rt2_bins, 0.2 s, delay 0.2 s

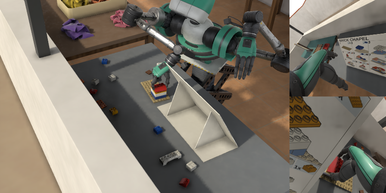R 456 39 76, 1 -1 -100, 89 -45 1, 39, tips 16 10 125, 16 81 125, 6 45 63, -11 43 56, -22 42 51. L 390 423 337, 0 0 -100, -91 -42 0, 96, tips 15 12 123, 21 -106 124, 4 -106 125, -13 -107 122, -28 -104 102. Base. Camera 1584 971 1189, -57 -53 -63, -68 73 0

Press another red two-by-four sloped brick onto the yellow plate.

0 131 127 128 128 128 128 192 128 128 128 128 128 128 128 128 128 128 128 128 128 128 128 128 128 128 128 128 128 0 128 128 128 128 128 128 128 128 128 128 128 128 128 128 128 128 128 128
